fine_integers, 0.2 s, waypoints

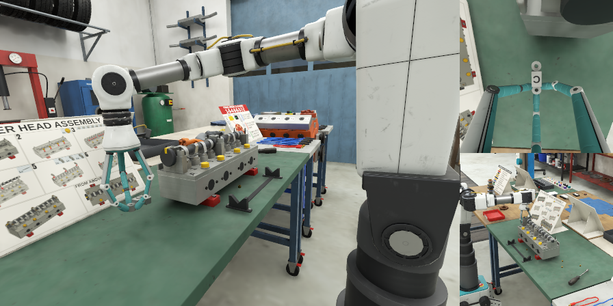R 543 72 835, 0 0 -100, -92 40 0, 16, tips 0 -15 198, 13 8 199, -12 7 198. Base. Camera 49 368 1083, 53 -82 -23, -84 -54 -4
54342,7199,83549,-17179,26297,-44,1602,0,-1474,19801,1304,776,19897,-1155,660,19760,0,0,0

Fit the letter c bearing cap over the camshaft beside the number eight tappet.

54571,4974,96549,-15733,27216,99,141,0,-374,19501,-196,-378,19195,-1,157,19409,3,21,2
